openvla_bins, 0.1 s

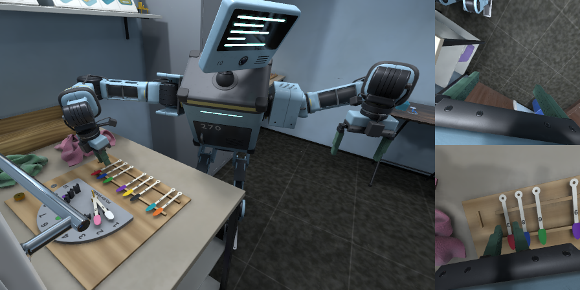R -431 59 831, 4 76 65, 85 31 -42, 22. L 409 25 647, -7 86 50, 98 15 -12, 110. Base. Camera 548, 7 -86 -50

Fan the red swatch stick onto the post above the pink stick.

128 128 128 128 128 128 50 128 128 128 128 128 128 255 128 128 128
